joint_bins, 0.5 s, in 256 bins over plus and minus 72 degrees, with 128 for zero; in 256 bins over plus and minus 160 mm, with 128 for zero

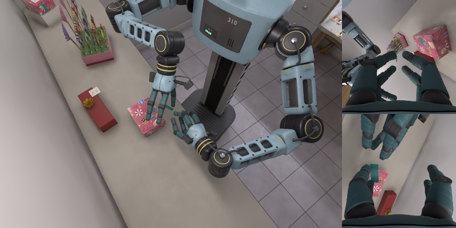R joints 85 22 -73 110 -119 87 -116, 493 33 1104, 51 26 -82, 79 25 57, 112, tips 19 -66 131, 19 66 131, -19 66 131, -19 -67 131. L joints 50 47 -51 88 -44 77 68, 458 83 1057, -25 -93 -27, 57 8 -82, 12, tips 19 14 131, 19 -14 131, -19 -14 131, -19 14 131. Torso joints 729. Base. Camera 683 261 1680, -31 -30 -90, -67 75 -2

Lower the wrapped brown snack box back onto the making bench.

128 128 128 128 128 128 128 255 128 128 128 128 128 128 128 128 128 128 128 128 128 127 128 129 127 127 128 28 128 128 128 128 128 128 128 128 128 128 128 128 128 128 128 128
